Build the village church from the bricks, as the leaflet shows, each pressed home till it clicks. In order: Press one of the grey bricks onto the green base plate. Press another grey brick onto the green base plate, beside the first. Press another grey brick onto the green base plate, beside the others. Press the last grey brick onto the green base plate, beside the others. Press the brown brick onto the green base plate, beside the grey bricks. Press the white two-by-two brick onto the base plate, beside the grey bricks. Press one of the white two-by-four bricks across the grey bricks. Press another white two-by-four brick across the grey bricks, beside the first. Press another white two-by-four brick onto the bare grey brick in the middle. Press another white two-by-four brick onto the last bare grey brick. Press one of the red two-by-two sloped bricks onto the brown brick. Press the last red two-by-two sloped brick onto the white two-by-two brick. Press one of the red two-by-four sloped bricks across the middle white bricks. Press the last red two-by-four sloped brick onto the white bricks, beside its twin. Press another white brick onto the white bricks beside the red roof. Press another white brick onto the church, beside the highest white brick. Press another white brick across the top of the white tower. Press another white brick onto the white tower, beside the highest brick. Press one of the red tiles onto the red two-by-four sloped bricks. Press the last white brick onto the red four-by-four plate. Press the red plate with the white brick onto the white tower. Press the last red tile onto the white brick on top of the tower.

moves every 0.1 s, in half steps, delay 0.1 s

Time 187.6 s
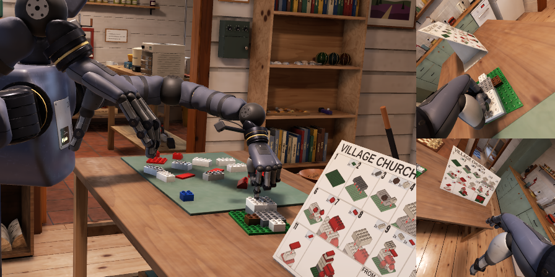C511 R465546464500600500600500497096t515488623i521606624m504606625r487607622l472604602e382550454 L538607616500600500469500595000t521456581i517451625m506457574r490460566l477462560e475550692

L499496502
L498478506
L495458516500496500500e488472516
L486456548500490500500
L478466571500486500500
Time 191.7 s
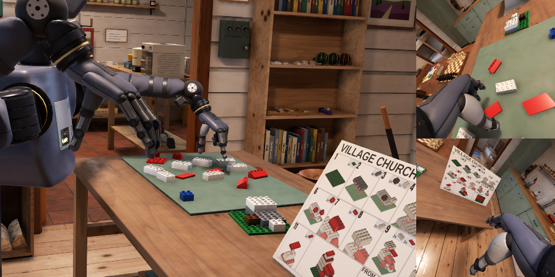C511 R465546464500600500600500497096t515488623i521606624m504606625r487607622l472604602e382550454 L508602723501600500414501550056t515503625i515407627m506456575r490460567l478461560e411550730

L468508611502478501500t500497500i500497499m500500499r500500499l501500499
L472510599500480500500t500481501i500512501m500500497r500500497l501500498
L480518573500486500500t501465499i501529500l501500497
L488528546502492501500t502460495i502536497m500500497r500500497
L496526522502496501500t502476496i502521495m500500497r500500497l501500497
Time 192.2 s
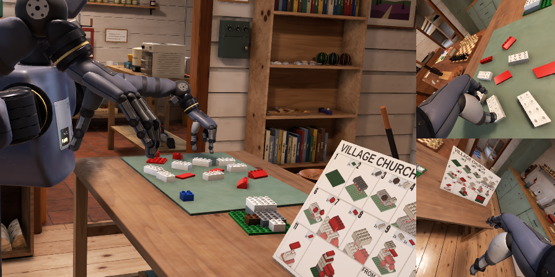C511 R465546464500600500600500497096t515488623i521606624m504606625r487607622l472604602e382550454 L502606745500600500407500537021t516479626i516430629m506456572r490460564l479461558e407550730

L500516507t499512500i498483498m500500503r500500502l500500502
L500508500t498529502i498468499r500500502l500500502
Lt498535502i498464500m500500502r500499503
Lt499525500i499477499m500500501r500500502l500500501
Li500488499l500500501
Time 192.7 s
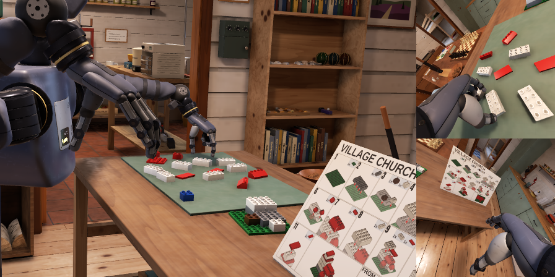C511 R465546464500600500600500497096t515488623i521606624m504606625r487607622l472604602e382550454 L502609747500600500407500536050t515497625i515408626m506456574r490460565l479461559e408550730

hold
hold
L501498498
hold
L500500497
hold
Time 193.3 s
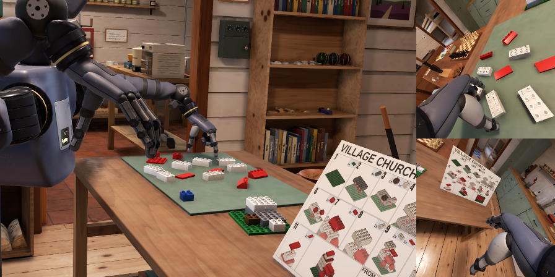C511 R465546464500600500600500497096t515488623i521606624m504606625r487607622l472604602e382550454 L502609747500600500407500536058t515503625i515403625m506457574r490460566l479461560e408550730

hold
hold
L501514498t500496500i500506500
L501526498500498500500
L500530497t500496500i500505500
L498526499t500496500i500505500
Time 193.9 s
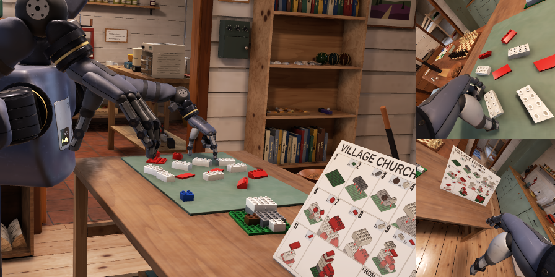C511 R465546464500600500600500497096t515488623i521606624m504606625r487607622l472604602e382550454 L502612746500600500406500535053t515500625i515408625m506457574r490460566l479461560e408550730

L500518500t500496500i500506500
L500510500t500496500
Lt500496500i500505500
Lt500496500i500505500
Lt500496500i500505500
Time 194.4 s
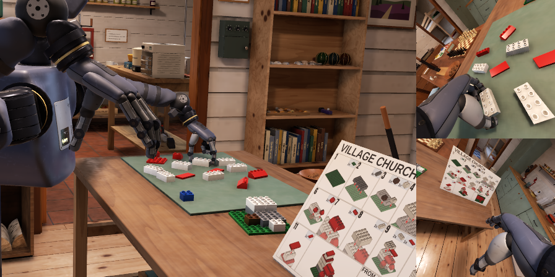C511 R465546464500600500600500497096t515488623i521606624m504606625r487607622l472604602e382550454 L502616746500600500406500535044t515495625i515415625m506457574r490460566l479461560e409550730

Li500505500
L500496500t501492500i501509500m500500499r500500499l500500499
L502478497t501481499i502519498m500500497r500500497l500500497
L504456488500498500500t502471497i503527495l501500497
L512446461500494500500m500500497r500500497
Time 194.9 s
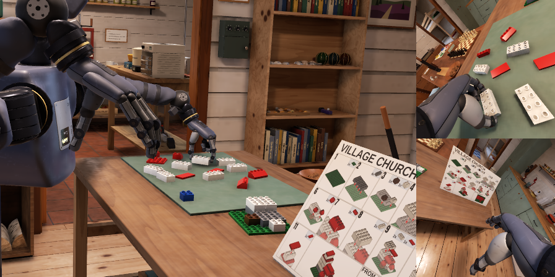C511 R465546464500600500600500497096t515488623i521606624m504606625r487607622l472604602e382550454 L502613746500600500406500535040t515493625i516419626m506457573r490460565l479461558e409550730

L520450430500492500500t502471496i502528494m500500497r500500497l501499497
L529468402500488500500m500500497r500500497
L534484385500486500500m500500497r500500497
L536494379500484500500m500500497r500500497l500500498
L538494378498484499500
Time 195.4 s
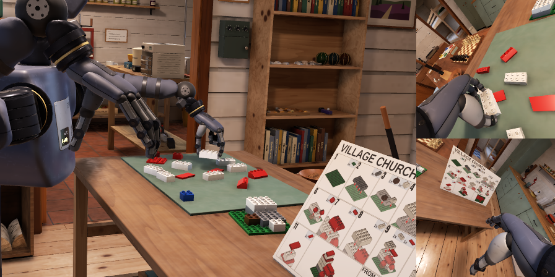C511 R465546464500600500600500497096t515488623i521606624m504606625r487607622l472604602e382550454 L509604723500600501403499525039t515492625i515419625m506456568r491460560l479460554e407550730

L538494378498484499500m500500497r500499497l500500498
L536494379500484500500
L536494379499484502500
L538490378498484499500t501471495m500499498r499499499l500499499e581500486
L536490379498484499500e590496478
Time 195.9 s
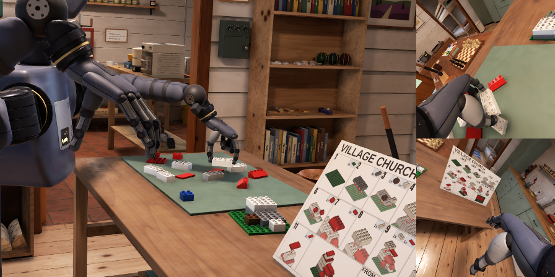C511 R465546464500600500600500497096t515488623i521606624m504606625r487607622l472604602e382550454 L519602690500600500401500511039t515492625i515419625m506456565r491459557l479460552e420551728

L536488379500484500500e597496471
L536490379500484500500m500499499r500498499l500499499e604498459
L536490379500484500500e607496448
L538492381500484500500e608496437
L536494379500484500500e607500426
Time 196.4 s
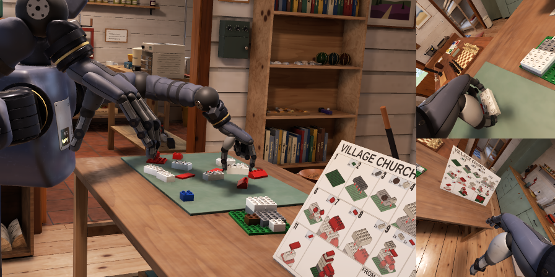C511 R465546464500600500600500497096t515488623i521606624m504606625r487607622l472604602e382550454 L530599654500600500400500495039t515492624i515419625m506455563r490457556l478458551e453549715

L536498379500484500500e601498413
L536500379500484500500e594500406
L536498379500484500500e585500399
L536500379498486499500e575500391
L533502387498486499500t500472496e561500393
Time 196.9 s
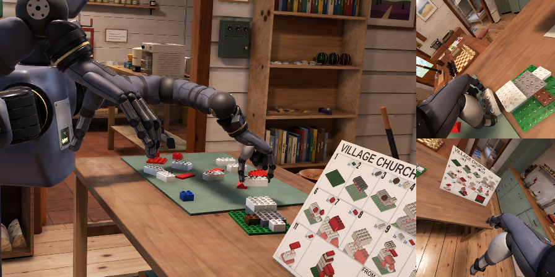C511 R465546464500600500600500497096t515488623i521606624m504606625r487607622l472604602e382550454 L539599625499600500402499481039t515492624i515419625m506455563r490457556l478458551e473549695

L528506401501488498500e547502398
L521516426501490498500e532504421
L515524454e518512446
L507524480
L501516496
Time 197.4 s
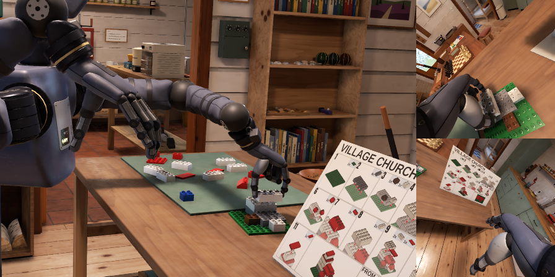C511 R465546463500600500600500497096t515488623i521606624m504606625r487607622l472604602e382550454 L545603604500600500404500473039t514492624i515419625m506455563r490457556l478458551e485551671

L499508502
L500502500500498500500
L500500500
hold
hold
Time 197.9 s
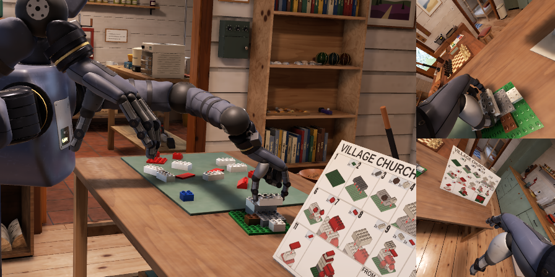C511 R465546464500600500600500497096t515488623i521606624m504606625r487607622l472604602e382550454 L545605604500600500404500472039t514492624i515419625m506455563r490457556l478458551e485552670

hold
hold
L500510500
L502522501497498500500
L499524504
L498520506
